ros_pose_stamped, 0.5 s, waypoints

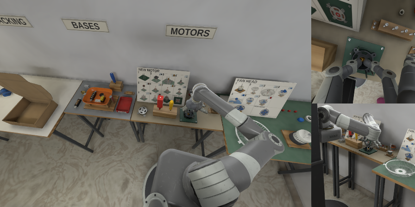R 553 34 68, 9 1 -100, 34 -94 3, 4, tips 0 -16 175, 30 121 161, 0 11 177, -30 123 159. Base. Camera 9 175 910, 54 14 -83, 26 -97 0
pose: {position: {x: 0.5527, y: 0.0339, z: 0.0675}, orientation: {x: 0.983, y: 0.176, z: 0.047, w: 0.006}}
gripper: {position: 0.0036}
thumb: {thumb_x: 0.0000, thumb_y: -0.0157, thumb_z: 0.1749}
index: {index_x: 0.0303, index_y: 0.1205, index_z: 0.1607}
middle: {middle_x: 0.0000, middle_y: 0.0113, middle_z: 0.1765}
ring: {ring_x: -0.0303, ring_y: 0.1230, ring_z: 0.1586}
base: {forward: 0.0000, left: 0.0000, turn_left: 0.000}

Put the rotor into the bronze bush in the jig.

pose: {position: {x: 0.5576, y: 0.0365, z: 0.0691}, orientation: {x: 0.885, y: 0.445, z: 0.135, w: -0.011}}
gripper: {position: 0.0069}
thumb: {thumb_x: 0.0000, thumb_y: -0.0161, thumb_z: 0.1762}
index: {index_x: 0.0303, index_y: 0.1244, index_z: 0.1569}
middle: {middle_x: 0.0000, middle_y: 0.0141, middle_z: 0.1781}
ring: {ring_x: -0.0303, ring_y: 0.1248, ring_z: 0.1567}
